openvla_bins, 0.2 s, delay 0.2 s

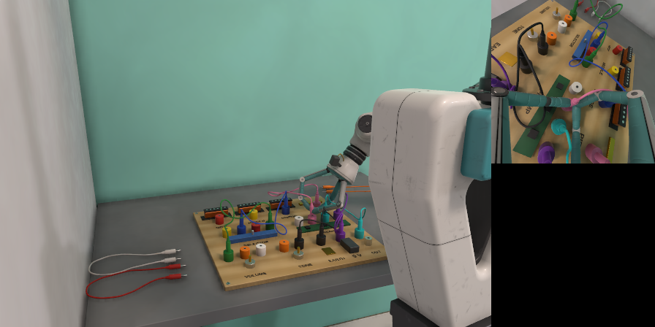R 168 153 1093, -60 80 6, -30 -29 91, 5, tips 0 -10 164, 7 6 166, -2 8 165. Base. Camera 516, -1 -95 -31

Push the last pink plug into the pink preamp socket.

131 126 128 138 136 103 25 128 126 129 130 129 129 124 128 129 128 128 128
